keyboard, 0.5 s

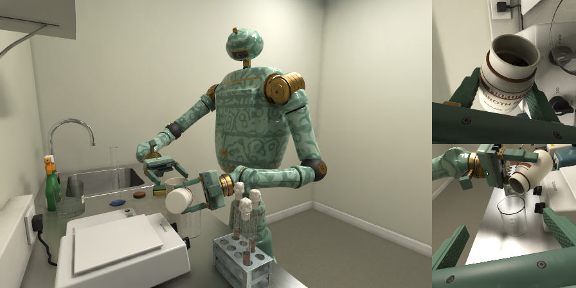R -161 248 784, 66 32 -68, -72 0 -70, 109. L -101 257 613, -93 18 -33, 25 95 -20, 61. Camera 406, 0 15 99, 100 0 0

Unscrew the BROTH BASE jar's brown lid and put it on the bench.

L> d2 w1 x10
